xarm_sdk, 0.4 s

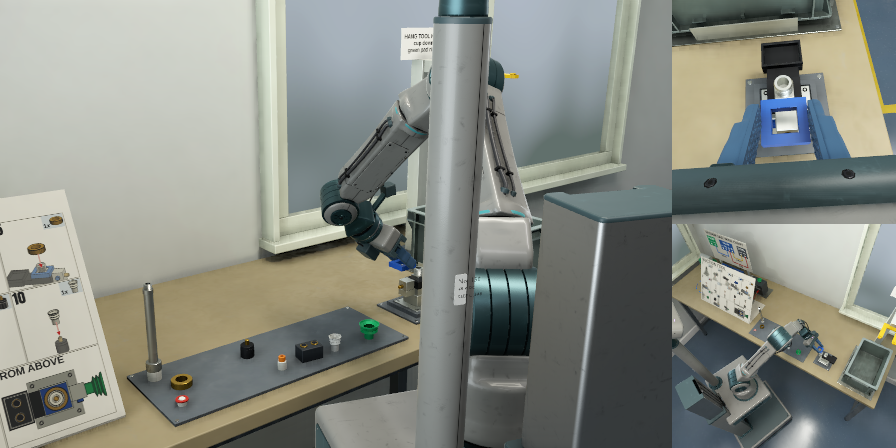R 600 -99 119, 25 -70 -66, -94 -34 0, 39. Base. Camera -665 463 610, 91 -30 -29, -31 -95 1
arm.set_servo_cartesian([600.3, -99.0, 118.6, 179.7, -48.4, -70.0])
arm.set_gripper_position(300)
base.move(0.0, 0.0, 0.0)

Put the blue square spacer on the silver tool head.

arm.set_servo_cartesian([602.2, -105.1, 115.2, 179.7, -48.5, -70.0])
arm.set_gripper_position(223)
base.move(-0.1, 0.0, 0.0)
